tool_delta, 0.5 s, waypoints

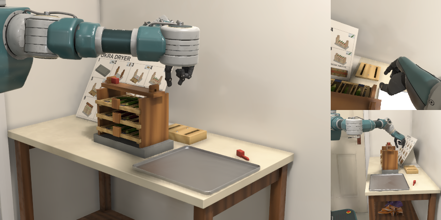R 33 330 1657, -15 96 22, 82 0 57, 15, tips 15 26 124, 15 68 126, 7 44 74, -10 40 66, -22 39 59. Base. Camera 1342, 0 25 97, 100 0 0

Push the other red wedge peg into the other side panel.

R339581547498480513501t500500500i500499500m500500499r500499499l500499500 B500500500
